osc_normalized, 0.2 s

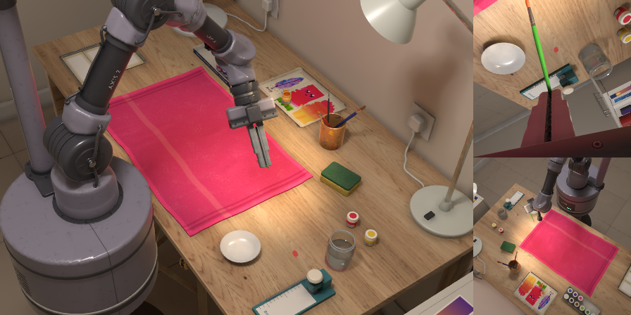R 419 -144 215, -8 -64 -77, 95 -29 14, 3. Camera -266 -1028 1321, 40 59 -70, 84 -55 2

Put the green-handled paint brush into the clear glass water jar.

[0.094, -0.278, 0.045, -0.133, 0.072, 0.052, 0.98]
